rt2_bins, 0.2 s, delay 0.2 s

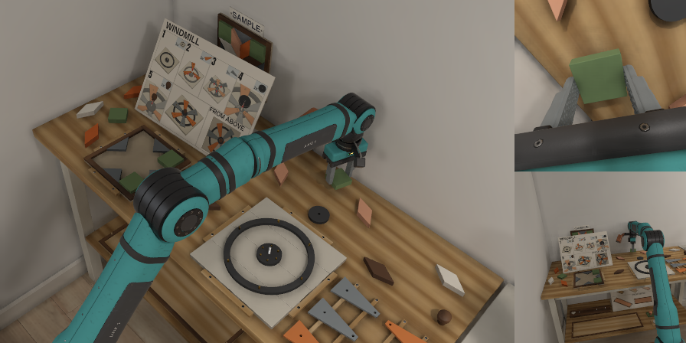R 964 74 55, 0 0 -100, -99 14 0, 53. Camera 74 -638 1176, 45 54 -71, 81 -59 7

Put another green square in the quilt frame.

0 106 132 140 129 128 143 145
